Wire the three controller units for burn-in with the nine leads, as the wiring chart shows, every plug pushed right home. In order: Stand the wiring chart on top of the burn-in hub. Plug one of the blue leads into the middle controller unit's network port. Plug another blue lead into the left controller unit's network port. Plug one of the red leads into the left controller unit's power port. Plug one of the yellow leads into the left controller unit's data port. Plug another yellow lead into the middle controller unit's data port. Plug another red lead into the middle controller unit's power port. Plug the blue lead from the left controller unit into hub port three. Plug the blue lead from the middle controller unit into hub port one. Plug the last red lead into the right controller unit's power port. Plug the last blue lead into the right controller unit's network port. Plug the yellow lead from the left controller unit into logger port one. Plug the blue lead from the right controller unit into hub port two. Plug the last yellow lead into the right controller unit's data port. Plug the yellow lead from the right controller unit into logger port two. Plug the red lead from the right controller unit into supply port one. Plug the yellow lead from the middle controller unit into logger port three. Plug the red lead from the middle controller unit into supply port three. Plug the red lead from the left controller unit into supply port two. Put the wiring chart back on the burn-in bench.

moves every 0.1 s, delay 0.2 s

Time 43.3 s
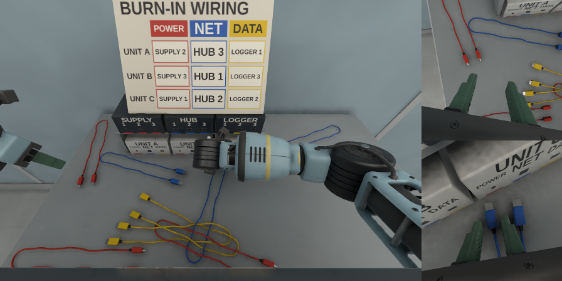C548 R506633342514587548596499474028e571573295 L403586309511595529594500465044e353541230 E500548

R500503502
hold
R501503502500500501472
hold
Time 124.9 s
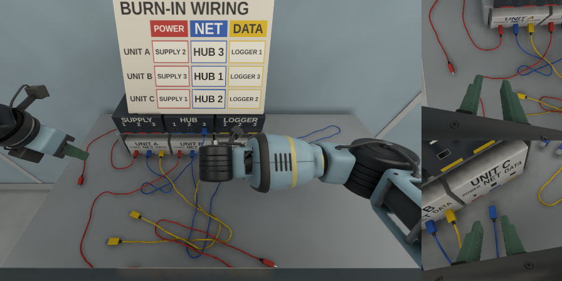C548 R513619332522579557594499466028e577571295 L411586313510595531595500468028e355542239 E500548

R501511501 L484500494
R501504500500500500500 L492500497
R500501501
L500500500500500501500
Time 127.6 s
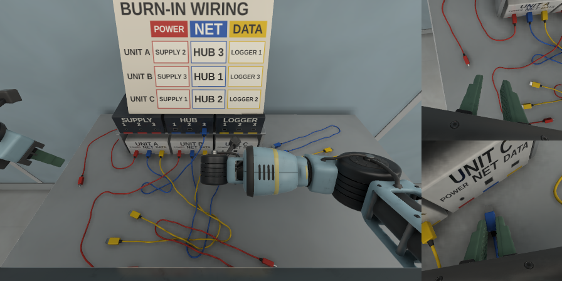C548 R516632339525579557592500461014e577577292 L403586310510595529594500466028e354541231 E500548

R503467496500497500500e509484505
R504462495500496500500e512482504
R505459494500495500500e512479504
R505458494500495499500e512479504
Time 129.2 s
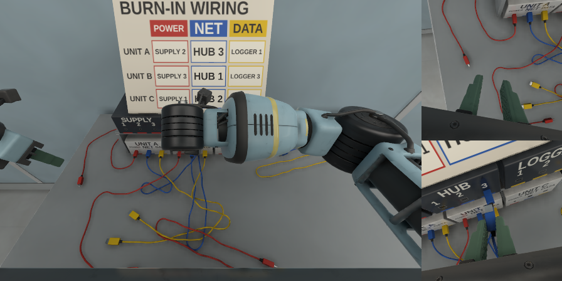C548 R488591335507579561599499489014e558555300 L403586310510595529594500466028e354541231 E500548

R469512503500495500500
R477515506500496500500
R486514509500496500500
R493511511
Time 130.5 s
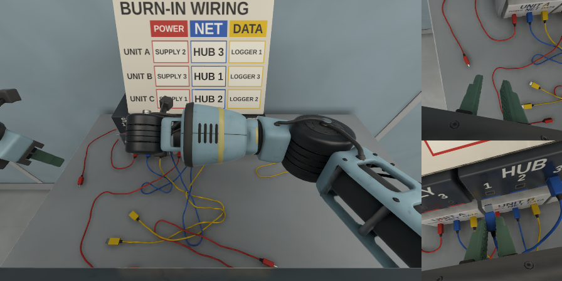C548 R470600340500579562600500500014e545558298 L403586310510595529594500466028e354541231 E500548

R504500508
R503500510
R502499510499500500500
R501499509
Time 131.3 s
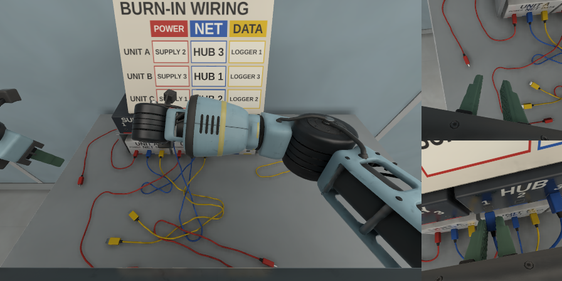C548 R471600347501580561600499500014e546557299 L403586310510595529594500466028e354541232 E500548

R501501514e499495501
R501501512
R501501513
hold
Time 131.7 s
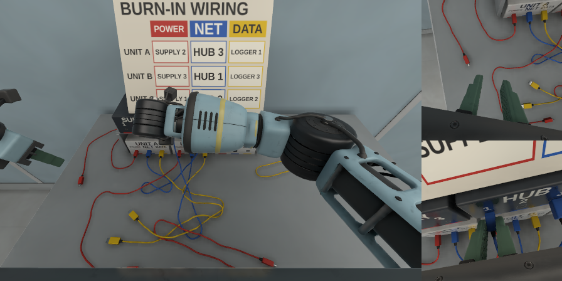C548 R471600349501580560600499500014e545556299 L403586310510595529594500466028e354541232 E500548

hold
hold
hold
R501501507
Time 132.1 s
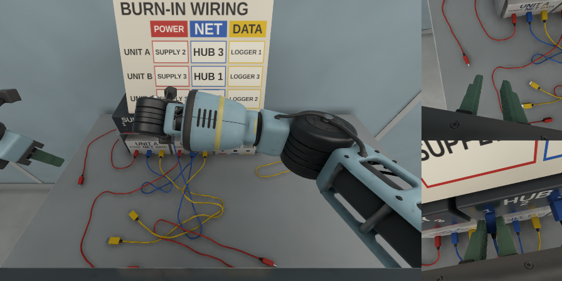C548 R471600350501580560600499500014e545556299 L403586310510595529594500466028e354541232 E500548

R501501504
R501501503
R501501503501500500515
R501501503501500500514
hold
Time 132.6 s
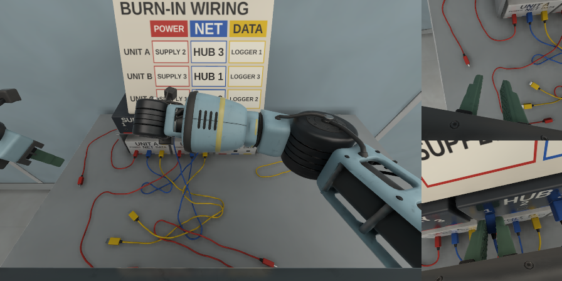C548 R471600349501580561600499500014e545556299 L403586310510595529594500466028e354541231 E500548

hold
hold
hold
hold
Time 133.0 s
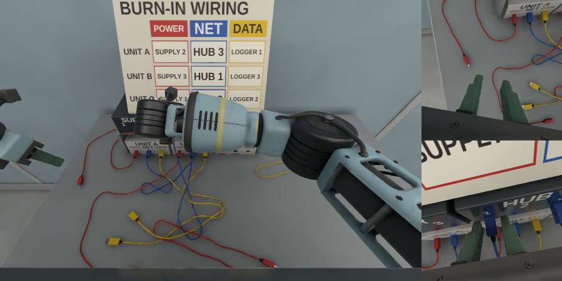C548 R472600350501579561600499500028e545556299 L403586310510595529594500466028e354541231 E500548

hold
R500496498 L504500499501503499497
R500492495 L509500497501508499500
R501486490 L516501495503514498500
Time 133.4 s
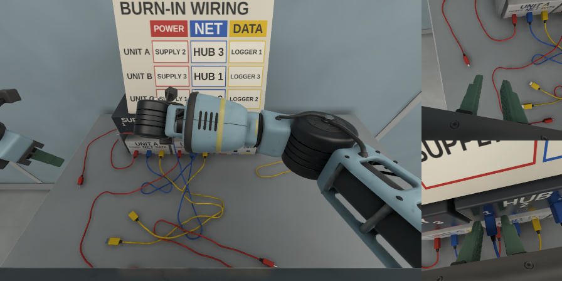C548 R472600349501579561600499500028e546556299 L404586310511595529593500464025e354541231 E500548

R504482487499499500500 L523501493505519497500
R512482485498498500500 L529501490505524496500
R521485484497498499500 L534502488505527496500
R533490485497498499500e534495504 L537502487505527495500
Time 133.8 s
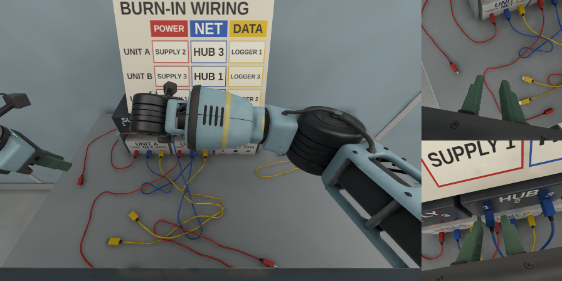C548 R474592344499580560600499502028e550554300 L413587307524592530580499439025e354541230 E500548

R541494486497497499500e544497503 L539501487505527494500
R547498487496497499500e549500500 L541502486504527494500
R549500488495497499500e550502496 L543502485503526494500
R549500488496496499500e551501492 L544502485502525494500
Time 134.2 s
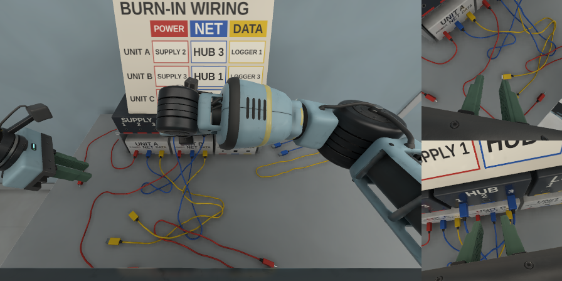C548 R491589338498582557600498506028e567552301 L431587300542588523548500412025e354542233 E500548

R549500487496496499500e551501489 L545503484502524494500
R549500487495497499500e550500485 L547503483501522494500e510506533
R549500487495497499500e549499482 L548502483500520495500e514506537
R550499488496496499500e549498478 L547501484500518495500e517508539
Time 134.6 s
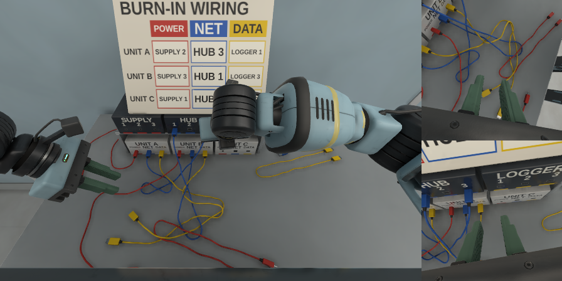C548 R512589332495586551599498512028e590553296 L451589294556583507513499401025e357546246 E500548

R550501487496496499500e548498475 L547503483500517495500e521511540
R549499487496496499500e546496471 L548502484500515496500e525511541
R549499487495497499500e544495467 L548502484500512497500e530510541
R548499488495497499500e542494464 L548502483500510497500e533510540
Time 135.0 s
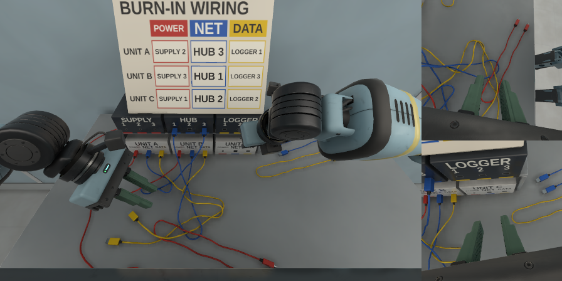C548 R534588326493588546598498518028e612552285 L472589286561579491487500401025e367550264 E500548

R548500488496496499500 L547502483499509497500e536510538
R549499487496496499500 L547502484499508498500e540509537
R549498487496497499500 L547503484500507498500e543508534
R549499487496497499500 L545507484500505498500
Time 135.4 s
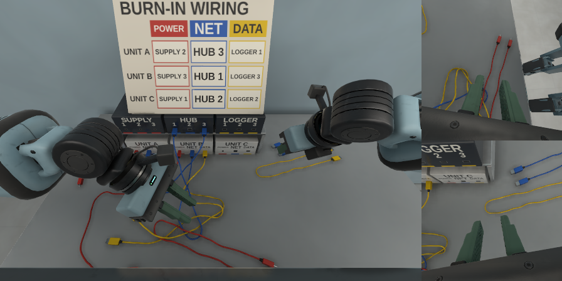C548 R556587320492591540597498524028e629549267 L494590279562576482472499404025e383554281 E500548

R549499487496496500500 L542511486500504499500
R549499487496496500500 L537520487500503499500
R548499488496497499500 L533529488500502499500
R543500489496497499500 L529536490500502499500
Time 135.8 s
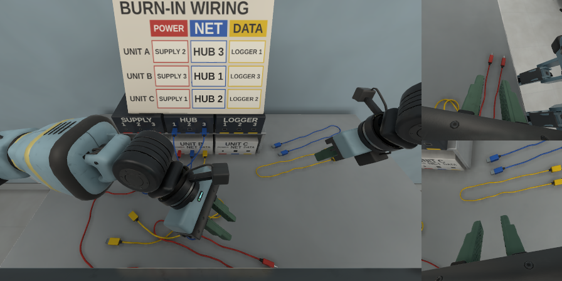C548 R580586313490594534595499530028e641545246 L514598272562575477465500406025e402559292 E500548

R537499491497497499500 L526538491
R526499493498498499500 L522538492
R516500496 L518535494500500500500e519520497
R508500498 L512530496e513515496
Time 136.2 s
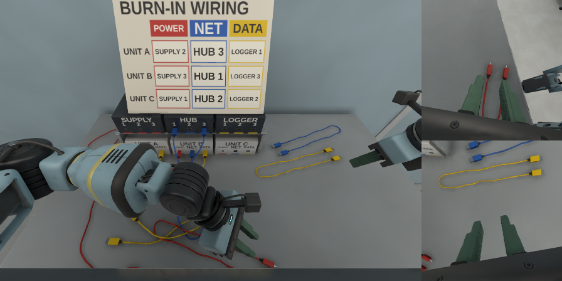C548 R594586310489595530594500534028e644542232 L525612268562574476464500407025e414571293 E500548

L508524498e508513496
R500500500499500500500 L504517499
L502509499
L500504500
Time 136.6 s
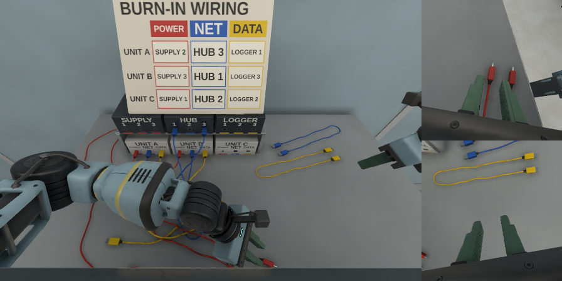C548 R596586309490595529594500534028e645542230 L529623267562574475464500407025e419577291 E500548

hold
L500500500
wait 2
L502503499
L505506498
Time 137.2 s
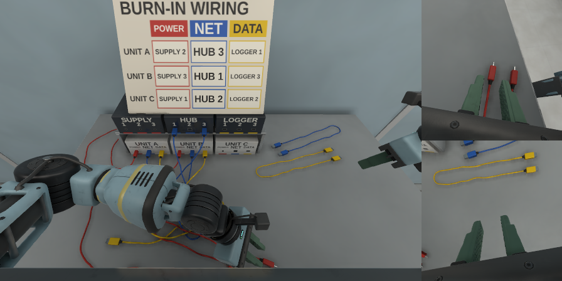C548 R596586309490595529594500534028e645542231 L529624267562574476464500407025e419578291 E500548

L508511497500499500500
L510514496
L510513496
L509511496
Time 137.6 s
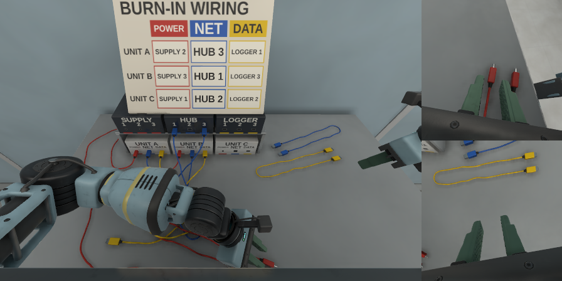C548 R596586309490595529594500534028e645542231 L532629266562575476465500406025e422581290 E500548

L507508498
L504505498
hold
hold
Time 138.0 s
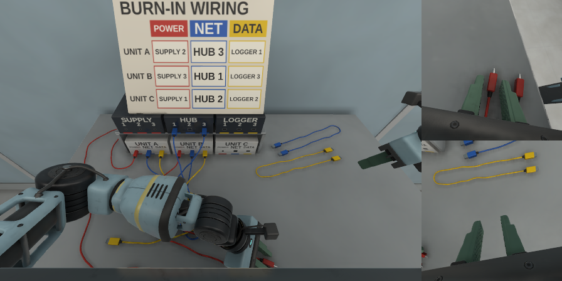C548 R596586309490595529594500534028e645542231 L535632265562574476465500406025e425583289 E500548

L501502499500500500475
hold
hold
hold
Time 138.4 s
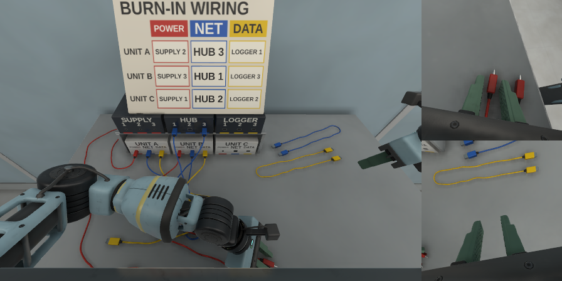C548 R596586309490595529594500534028e645542231 L535632264563574476465500406011e426584289 E500548

hold
hold
L500498501
L500494501500499500500
L500485501500498500500
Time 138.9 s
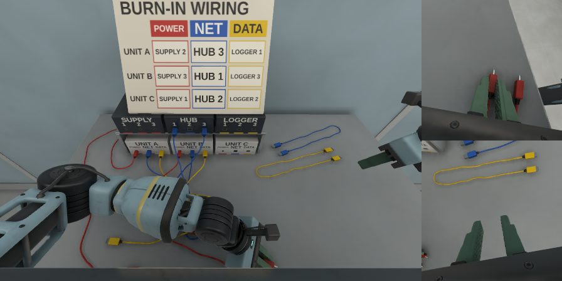C548 R596586309490595529594500534028e645542231 L535632264563574476465500406011e425583289 E500548

L500478501500498500500
L499472504500495500500
L497468509500490500500
L495465516500485500500
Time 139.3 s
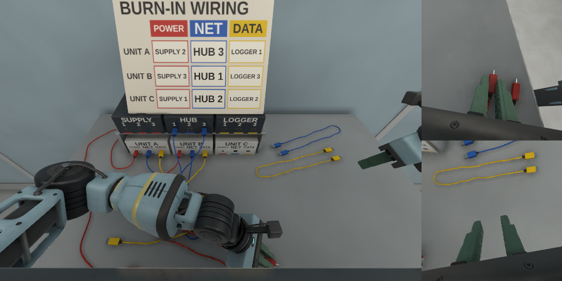C548 R596586309490595529594500534028e645542231 L535625265563574478468500405011e425581291 E500548

L493462521500481500500
L492461525500478500500e493487505
L492461526500476500500e496486506
L491464528500476500500e499487505
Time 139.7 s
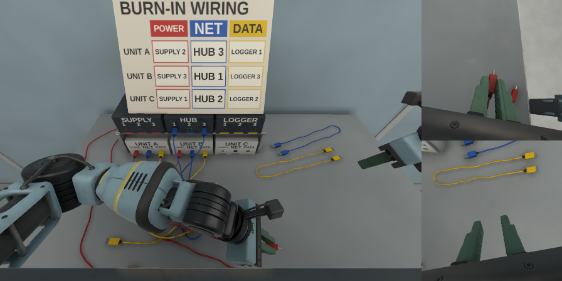C548 R596586309490595529594500534028e645542231 L533609273566575495492500400011e421576293 E500548

L490469531500476500500e500488505
L489477536500476499500e499491504
L487486540501476500500e498494502
L486493544501475500500e497497500
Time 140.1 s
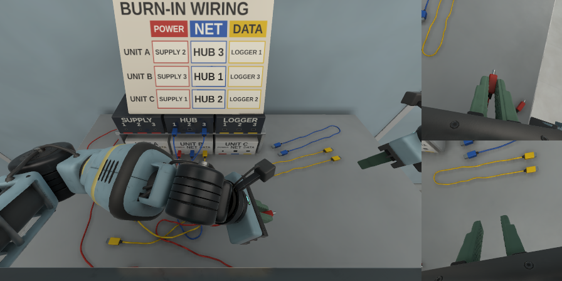C548 R596586309490595529594500534028e645542231 L527593288563574522533499406011e421571295 E500548

L485498546500475500500e498499500
L485505544500476500500e500503499
L487511541501476500500e503506498
L489520536501476500500e507511497
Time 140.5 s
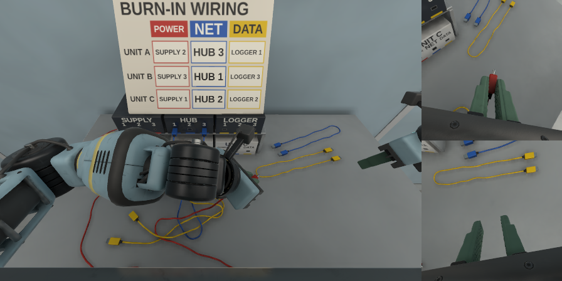C548 R596586309490595529594500534028e645542231 L521592306552575541562500422011e420570295 E500548

R500501500 L490529531500476500500e509516495
L491534528500476500500e512519494
L492537525500477500500e514520492
L492539524500477500500e516521492
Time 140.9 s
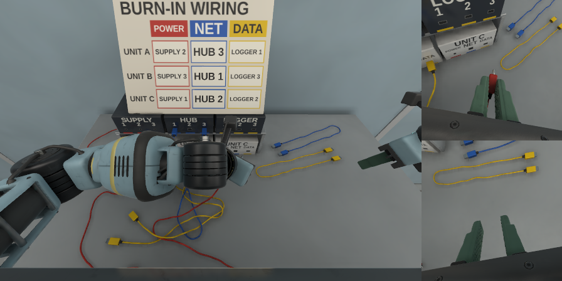C548 R596586309490595529594500534028e645542231 L516602321534575557586500450011e424577293 E500548

L493538524501478500500e517518492
L494536523501480500500e517516493
L495530522500484500500e517512494
L497524518500488500500e514508495
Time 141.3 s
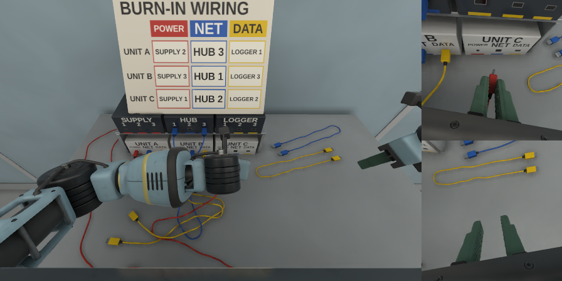C548 R596586309490595529594500534028e645542231 L513619332512574566598500482011e431584289 E500548

L499516515500492500500
L500510510500496500500
L501505506
L500502503
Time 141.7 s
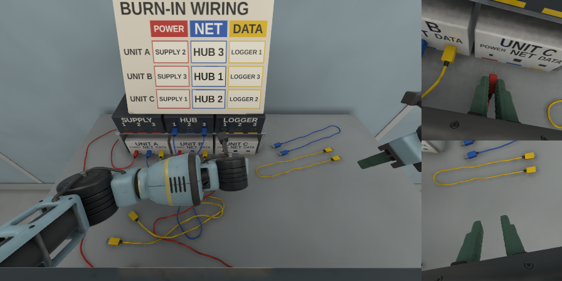C548 R596586309490595529594500534028e645542231 L511628340500575567600501499011e436587288 E500548

hold
hold
hold
L499500501500499500500
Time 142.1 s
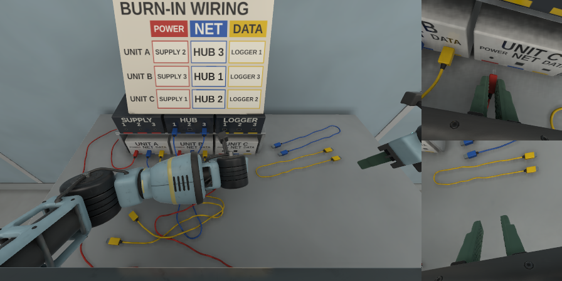C548 R596586309490595529594500534028e645542231 L511629341500574567600500499011e436587288 E500548

L498500503
L497500505499499500500
L496500508
L497500509
L498500508
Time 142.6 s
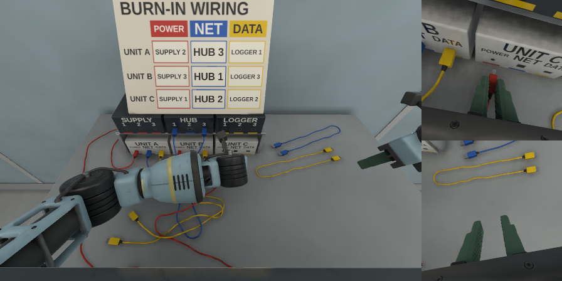C548 R596586309490595529594500534028e645542231 L510629343499575566600500501011e436587288 E500548

L499500508
L500500508
L500499508
L500499509500500499500
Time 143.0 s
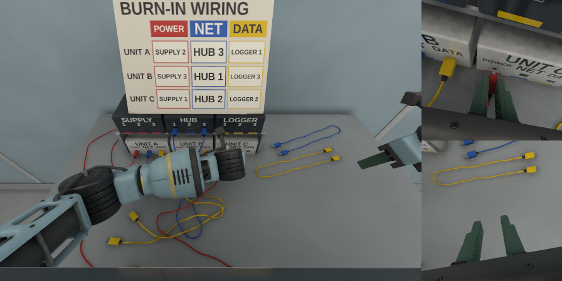C548 R596586309490595529594500534028e645542231 L509629347499575566600500501011e437586289 E500548

L500499511
L500500512
L500500511
L500500511
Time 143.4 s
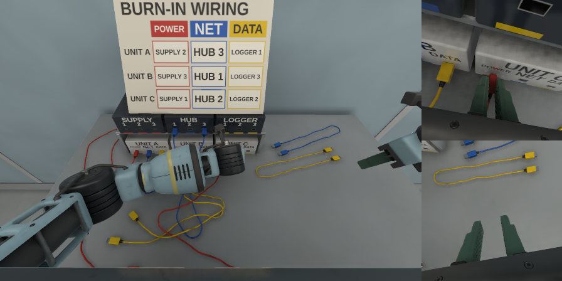C548 R596586309490595529594500534028e645542231 L510629349500576565600500501011e437585289 E500548

hold
hold
hold
hold
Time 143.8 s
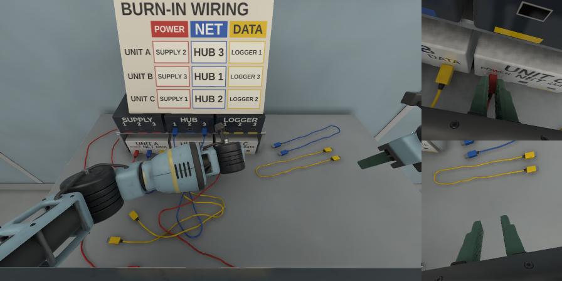C548 R596586309490595529594500534028e645542231 L510629349499577564600500501011e438585290 E500548

L500499507
L500499504
L500499503
L500499503502500500514
hold
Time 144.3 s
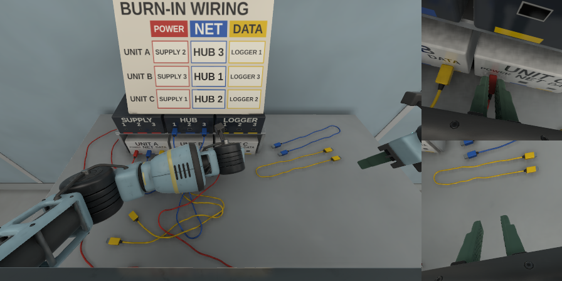C548 R596586309490595529594500534028e645542231 L509629349500576565600500501011e437586289 E500548

hold
L500501500
hold
hold
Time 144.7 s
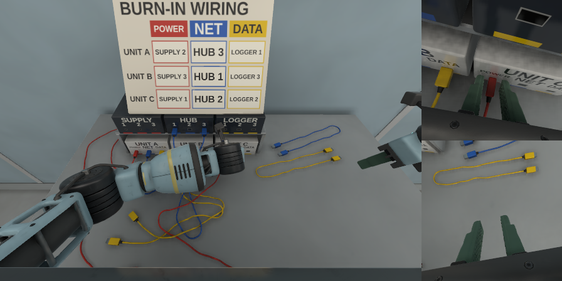C548 R596586309490595529594500534028e645542231 L509629349500575566600500501025e437585289 E500548

R498501504500497500500 L500496497e499496503
R496501509501493500500 L500491494
R493502516501488500500 L500484491499500500500
R490503522501483500500 L499477488
R487505528501478501500 L500468488498501500500
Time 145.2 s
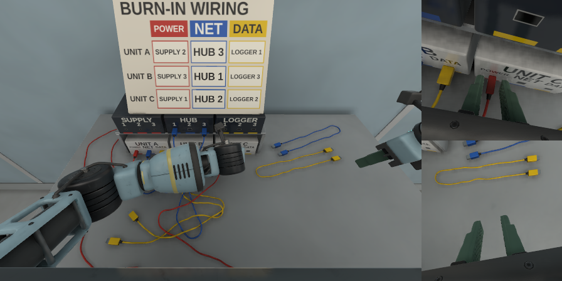C548 R595587312487595529591500541028e644543235 L509626347499575566600500501025e436584290 E500548

R486505533501475501500 L500462490497502500500
R485505534501474501500e488506536 L500456494497503501500e498479511
R485505534502474501500 L499454496497504501500e499475512
R485506533502474501500 L495457494496503500500e496479509
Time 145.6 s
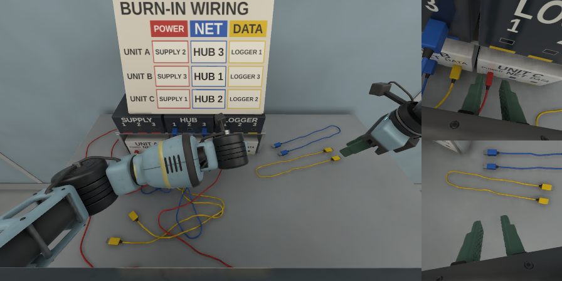C548 R589589325476594524572501569028e640546249 L509611343501577563600500499025e435578293 E500548

R486510531501474501500 L490465489495503500500e491485506
R487516528501474501500 L481477481495504501500
R489520525501474501500 L474487473496504501500
R490525522501474501500 L468495467496503501500e466498496
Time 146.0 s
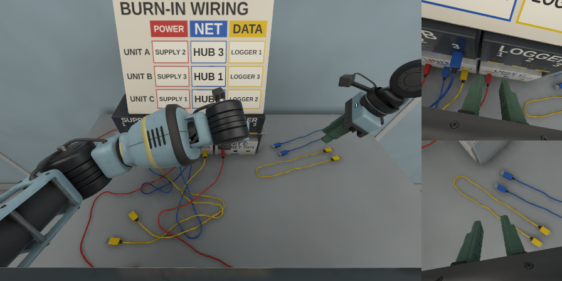C548 R583593339466593514539500592028e631550265 L506594339504581558600500493025e430571296 E500548

R491529520501474501500 L464499465496503501500e458485498
R492532518500474501500 L461501469496503501500e451474497
R492532517500475500500 L457502475495503501500e449477491
R493529514501478500500 L453501482495503500500e448487483
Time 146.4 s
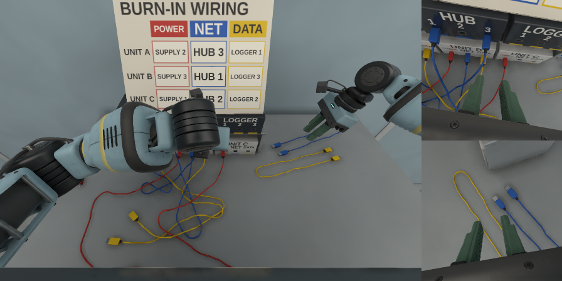C548 R579605349461592500499500600028e619556278 L492591324507584554599500487025e412566294 E500548

R495528509500481501500 L450502487495504501500e448494476
R497524505500486500500 L449501490495504501500e449494471
R498519503501490500500 L449500492495503501500e450492466
R499514501500494500500 L448501493495503501500e452491461
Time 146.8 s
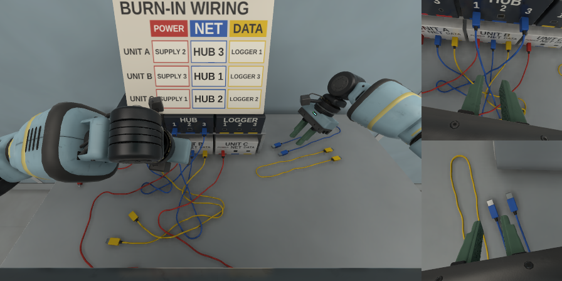C548 R576617354461591487468500595028e606560286 L471591317509587548598500481025e389561284 E500548

R499507500500497500500 L448500494496504501500e455490457
R500504500 L448501493496504501500e459491453
R500501500 L448500493496503501500
L449499493496503501500
